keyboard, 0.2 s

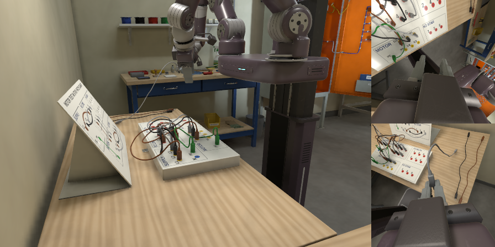R -32 135 1339, -47 66 -59, -78 0 63, 12. L 12 111 910, 10 83 55, 14 -56 82, 40. Base. Camera 1210, -1 31 95, 100 3 0

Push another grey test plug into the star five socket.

R> a2 r8 s36 i1 q4 x12 L> a3 f1 w8 i1 e1
